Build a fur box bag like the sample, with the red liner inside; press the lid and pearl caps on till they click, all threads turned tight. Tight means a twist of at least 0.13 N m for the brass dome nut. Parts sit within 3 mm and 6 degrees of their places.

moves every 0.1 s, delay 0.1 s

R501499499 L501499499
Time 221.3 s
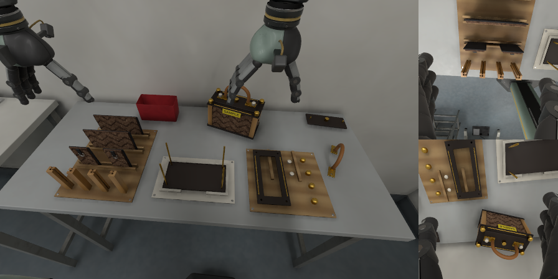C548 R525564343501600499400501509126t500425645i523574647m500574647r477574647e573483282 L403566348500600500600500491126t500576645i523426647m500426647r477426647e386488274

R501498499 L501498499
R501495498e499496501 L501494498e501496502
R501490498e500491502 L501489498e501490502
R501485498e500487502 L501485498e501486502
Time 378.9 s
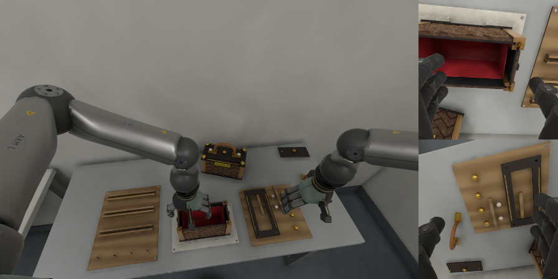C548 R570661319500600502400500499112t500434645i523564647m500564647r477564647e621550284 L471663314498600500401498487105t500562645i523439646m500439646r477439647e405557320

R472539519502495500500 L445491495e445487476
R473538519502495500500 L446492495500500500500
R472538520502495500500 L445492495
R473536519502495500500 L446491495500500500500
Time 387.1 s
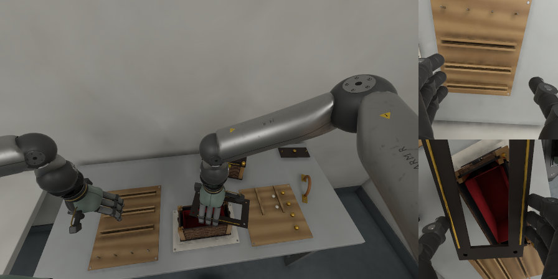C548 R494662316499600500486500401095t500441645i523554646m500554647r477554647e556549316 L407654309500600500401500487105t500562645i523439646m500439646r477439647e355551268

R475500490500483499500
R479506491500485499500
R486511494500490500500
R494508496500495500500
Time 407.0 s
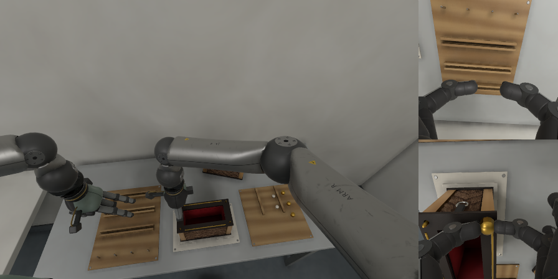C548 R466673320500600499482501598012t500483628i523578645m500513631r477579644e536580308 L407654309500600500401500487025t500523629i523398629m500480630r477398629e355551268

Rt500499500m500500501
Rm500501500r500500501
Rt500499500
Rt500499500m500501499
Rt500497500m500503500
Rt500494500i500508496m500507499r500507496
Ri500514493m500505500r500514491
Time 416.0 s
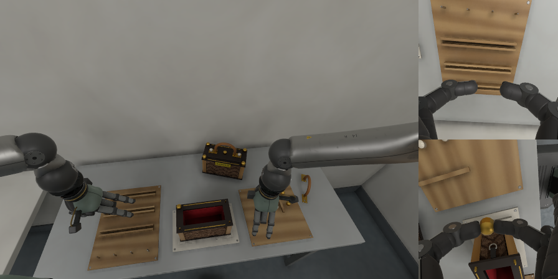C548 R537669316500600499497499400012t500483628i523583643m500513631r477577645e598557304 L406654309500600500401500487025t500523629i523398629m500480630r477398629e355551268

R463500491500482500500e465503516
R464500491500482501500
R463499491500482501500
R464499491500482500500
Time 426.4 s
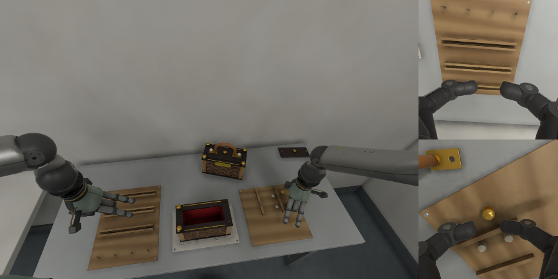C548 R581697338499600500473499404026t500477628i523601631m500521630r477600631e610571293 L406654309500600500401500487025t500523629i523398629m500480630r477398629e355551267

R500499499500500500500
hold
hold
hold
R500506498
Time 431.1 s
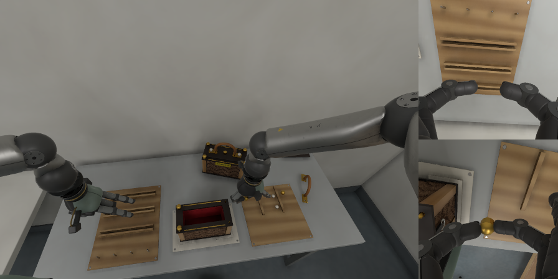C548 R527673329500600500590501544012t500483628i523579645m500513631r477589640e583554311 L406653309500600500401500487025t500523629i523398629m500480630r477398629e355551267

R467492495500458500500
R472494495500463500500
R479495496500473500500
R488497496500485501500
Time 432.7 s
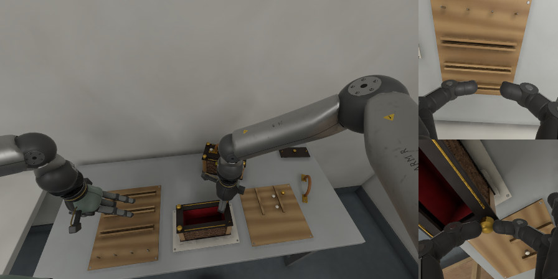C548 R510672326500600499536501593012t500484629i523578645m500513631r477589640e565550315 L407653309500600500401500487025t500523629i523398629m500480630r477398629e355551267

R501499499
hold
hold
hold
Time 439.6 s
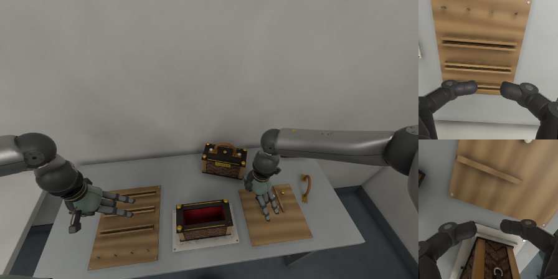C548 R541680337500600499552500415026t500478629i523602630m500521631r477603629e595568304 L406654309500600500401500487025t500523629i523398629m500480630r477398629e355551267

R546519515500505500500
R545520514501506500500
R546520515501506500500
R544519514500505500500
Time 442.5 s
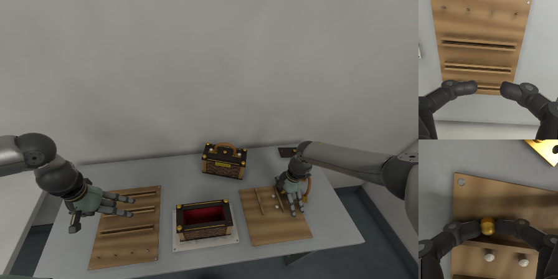C548 R578704351500600500538500408015t500482629i523601631m500515630r477602629e597581298 L406654309500600500401500487025t500523629i523398629m500480630r477398629e354551267

Rt500506496i500493506m500490495r500494505
Rt500507496i500493506m500489495r500494505
Rt500507497i500494505r500494505
Ri500493505r500494505
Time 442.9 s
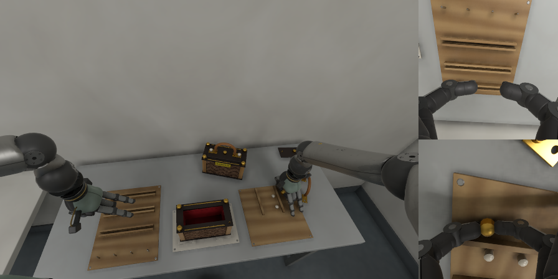C548 R578704350500600500538500408012t500483627i523596635m500513630r477597634e597581298 L406654309500600500401500487025t500523629i523398629m500480630r477398629e354551267

Ri500494505r500493505
hold
R500498500
R499483500
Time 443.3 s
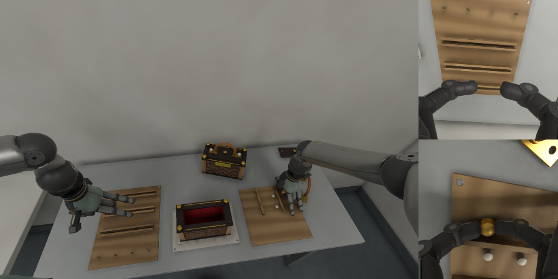C548 R578704350500600499538499408012t500483628i523593637m500513630r477594637e597581299 L406654309500600500401500487025t500523629i523398629m500480630r477398629e355551268

R500465500i500497502r500494504
R501448499
R500439498e522462496
R496436495500495500500i500501499r500498501e518460497
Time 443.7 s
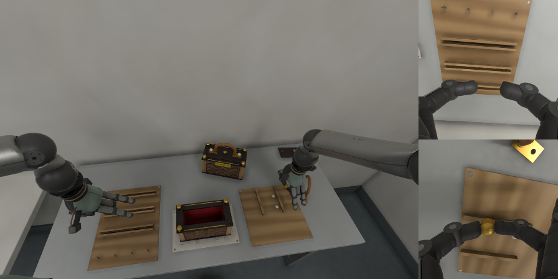C548 R578687350500600500538500408012t500483628i523587641m500513630r477588641e604572297 L406654309500600500401500487025t500523629i523398629m500480630r477398629e354551267

R489441491499488500500
R474460483499475500500r500498501
R461479475499462500500r500497501
R455492470499455500500
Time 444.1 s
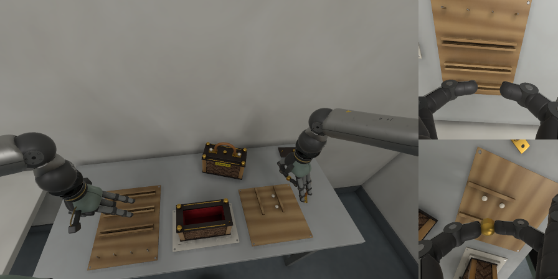C548 R570666345500600500562500422012t500483628i523584643m500513630r477585642e611556295 L406653309500600500401500487025t500523629i523398629m500480630r477398629e354551267

R454497470500455500500r500497502
R454500469500454500500r500495502
R455500470500455501500e477494517
R455500470499455501500r500498501e475494517
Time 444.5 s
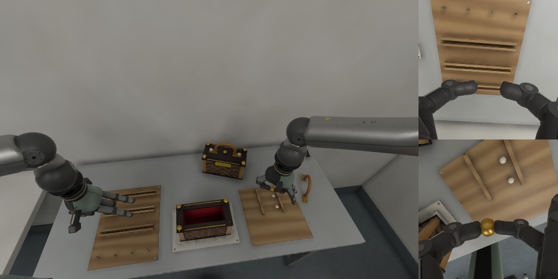C548 R548665331500600500599500487012t500483628i523584643m500513630r477579645e604553301 L406653309500600500401500487025t500523629i523398629m500480630r477398629e354551267

R455500470499455500500r500499500
R454500470500455500500
R455499470500456500500
R456499470500456501500
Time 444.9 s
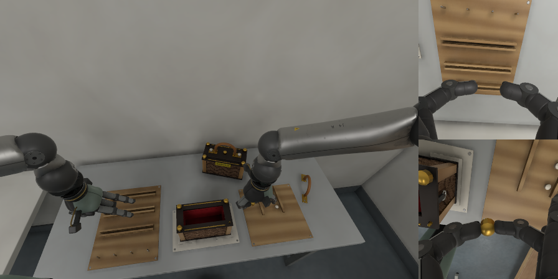C548 R530665319500600500589500546012t500484628i523584643m500513630r477578645e593552307 L406654309500600500401500487025t500523629i523398629m500480630r477398629e355551267

R458501472500457501500
R468508477500467500500
R478515484499478500500
R490512492499489500500
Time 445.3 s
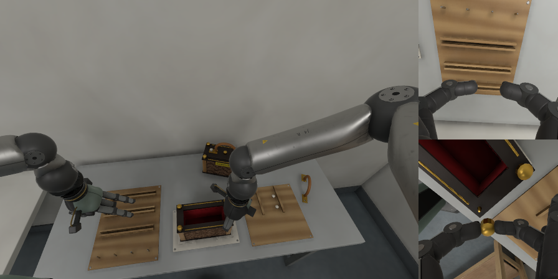C548 R514668308500600499551500586012t500483628i523584643m500513630r477578645e577553313 L407654309500600500401500487025t500523629i523398629m500480630r477398629e355551268

hold
R502499499501500501500
hold
hold
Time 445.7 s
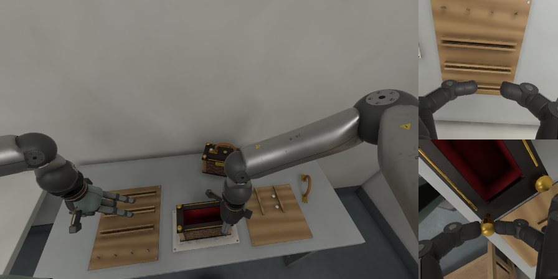C548 R513670307500600499545501589012t500483628i523584643m500513630r477578645e574555314 L407654309500600500401500487025t500523629i523398629m500480630r477398629e355551268

R500500499
R500502500
R500504499
R501505499
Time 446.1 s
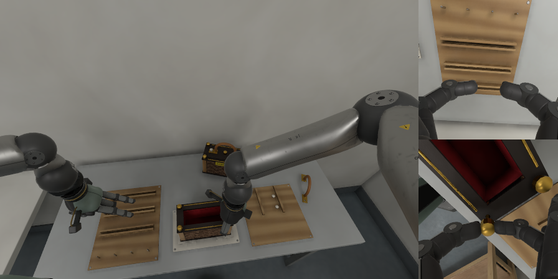C548 R512670308500600500545501589012t500484628i523584643m500513630r477578645e574556314 L407654309500600500401500487025t500523629i523398629m500480630r477398629e355551268

R501505499
R501505499
R501505499
R501504499
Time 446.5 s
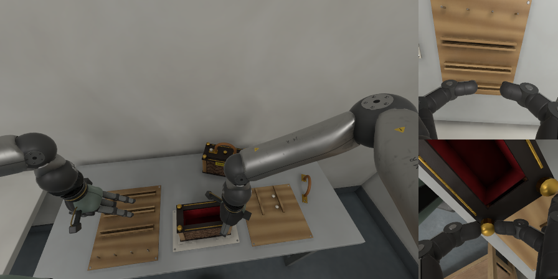C548 R512673308500600499545501589012t500484628i523584643m500513630r477578645e573557314 L407654309500600500401500487025t500523629i523398629m500480630r477398629e355551268

R500503499
hold
hold
R501499500500521500500
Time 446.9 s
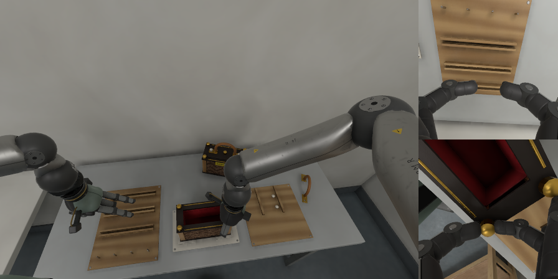C548 R512674308500600500545501589012t500484628i523584643m500513630r477578645e573558314 L406654309500600500401500487025t500523629i523398629m500480630r477398629e355551268

R501499500500543500500e506508498
R502500500500551500500
R502499499500551500500
R502499499500553500500
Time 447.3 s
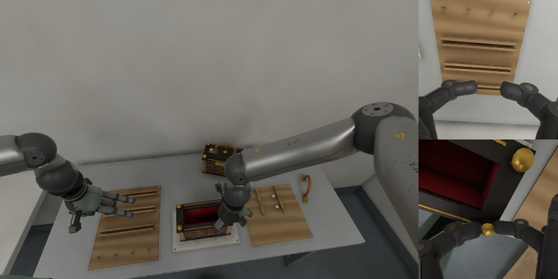C548 R512674308500600499592500539012t500484628i523584643m500513630r477578645e576563312 L407653309500600500401500487025t500523629i523398629m500480630r477398629e355551268

R503500499500552500500
R503500499500551500500
R503500499500552500500
R502500498500552500500
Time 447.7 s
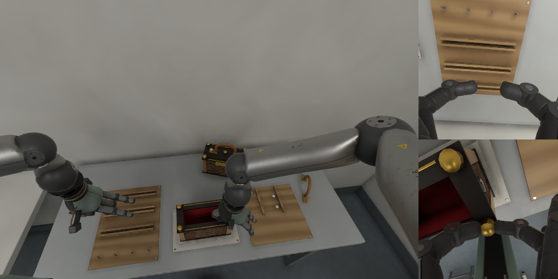C548 R513674308500600499596500471012t500483628i523584643m500513630r477578645e579568311 L407653309500600500401500487025t500523629i523398629m500480630r477398629e355551268

R502500498500551500500
R502500498500551500500e502505498
R502499497500552500500e499498501
R501499497500551500500
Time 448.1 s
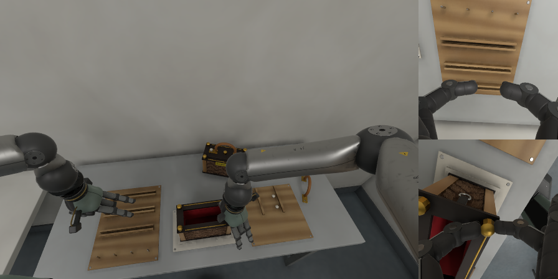C548 R513674308500600499548499412012t500483628i523584643m500513630r477578645e581572309 L407654309500600500401500487025t500523629i523398629m500480630r477398629e355551268

R501499497500552500500e500500500
R501499497501552500500e498498501
R501500497501552500500t500506498m500488493
R500500497500551501500e499498501
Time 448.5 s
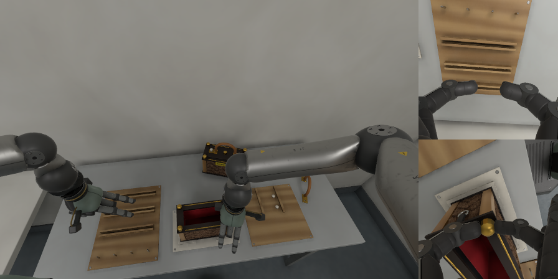C548 R513674307500600500462500407012t500483628i523584643m500513630r477578645e581573308 L407654309500600500401500487025t500523629i523398629m500480630r477398629e355551268

R500499498500548501500
R501499499500530500500
hold
hold
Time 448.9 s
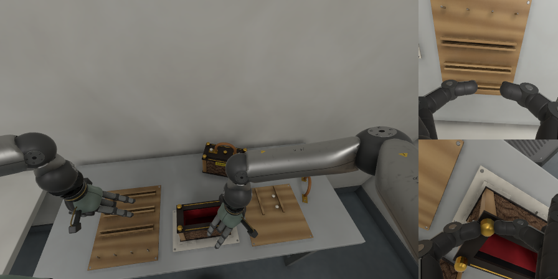C548 R512674307500600500425499434012t500483628i523584643m500513630r477578645e581573309 L407653309500600500401500487025t500523629i523398629m500480630r477398629e355551267

R501500498
Rt500505498i500504498m500491496
Rt500502499i500501499m500497498
Rt500499500i500499500m500501500
hold
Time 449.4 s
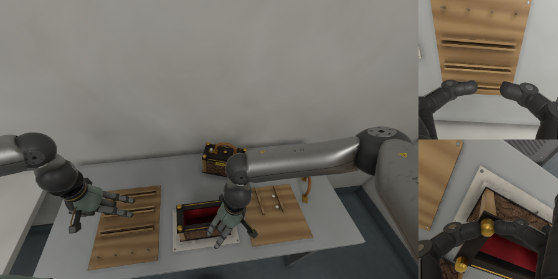C548 R512674307500600499425499434014t500482629i523584643m500514630r477578645e581573309 L407653309500600500401500487025t500523629i523398629m500480630r477398629e355551267

Rt500499500
Rt500499500i500502500m500501500
Rt500497500i500504498m500504500r500505498
Rt500495500i500509495m500506500r500511495
Rt500495500i500512492r500514492
Rt500498500r500513491
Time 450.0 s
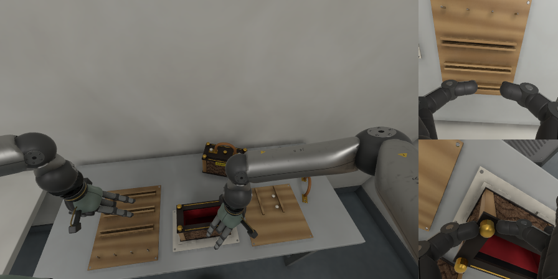C548 R512674307500600499425499434022t500478629i523590640m500519630r477585642e581573309 L406653309500600500401500487025t500523629i523398629m500480630r477398629e355551268

Ri500507494r500513491
Ri500505495r500509493
Rr500506495
Rr500502498
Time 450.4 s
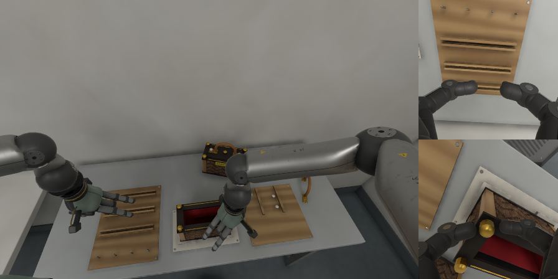C548 R512674307500600500425499434026t500477628i523596635m500520630r477600632e581573309 L406653309500600500401500487025t500523629i523398629m500480630r477398629e355551268

Rr500504496
R501497499r500504496e498494502 L504499498500501500500
R501487499500496500500e497481506 L518502497500505500500
R501479499500490500500t500501500e496472508 L533506496500509500500
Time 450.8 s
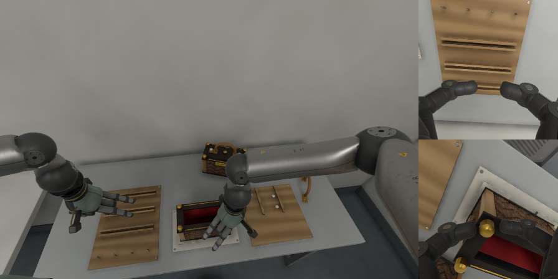C548 R512674307500600500425499434026t500477629i523596635m500520630r477598633e581572309 L407653309500600500401500487025t500523629i523398629m500480630r477398629e355551268

R501484500500476500500e495478506 L546509495500512500500
R501494499500464500500e495486504 L553510494500514500500
R501499499500459500500r500506494e493488504 L555511493500514500500
R500499499500458500500 L554510493500514500500
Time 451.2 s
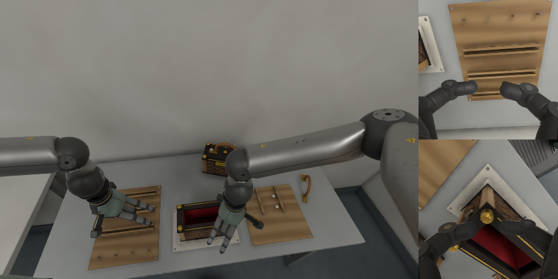C548 R513668307500600500452500412025t500478628i523596635m500521630r477598633e579563312 L425657307500600499400500505025t500523629i523398629m500480630r477398629e364551287

R500499499500456500500r500504496e496497501 L554510492500515500500
R500499498500456499500r500504496 L554510492500515499500
R501499499500457500500 L555511493501515499500
R501499499500458500500r500504496 L553510494501514500500e557511535
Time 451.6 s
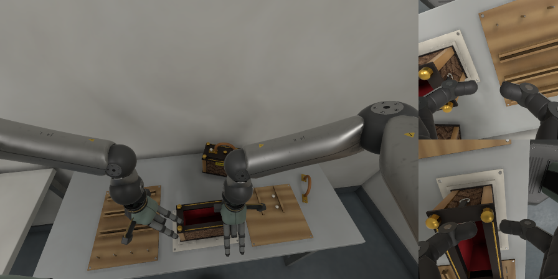C548 R512668307500600500515500401025t500478629i523596635m500521630r477598633e577560312 L448662304500600499404500526025t500523629i523398629m500480630r477398629e384555308

R501499499500457500500 L547509494500512500500
R500499499500457500500 L538507495500510500500
R500499499500457500500 L521503496500506500500
R499499499500457500500r500504496e493488502 L507500497
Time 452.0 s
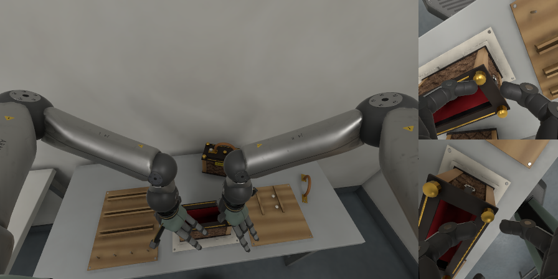C548 R512668307500600500571500430025t500478629i523596635m500521630r477598633e574556313 L467667302499600500410499544025t500523629i523398629m500480630r477398629e406560320

R499499499500457500500 L500500499500500499500
R499499499501457500500 L499500499
R500499499500457500500
R501498500500457500500r500504496
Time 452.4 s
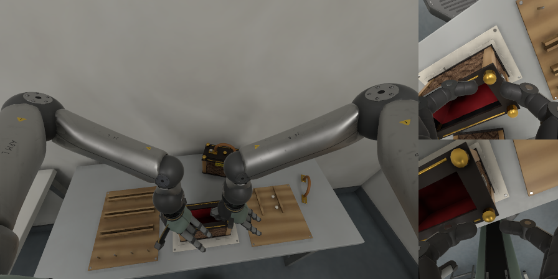C548 R512669307500600500599500488025t500478629i523596635m500521630r477598633e572552314 L470668302500600499411500545025t500523629i523398629m500480630r477398629e409562321

R501499499500457500500
R501499498500457500500
R500499499500457500500e502503500
R500499499500458500500r500504496
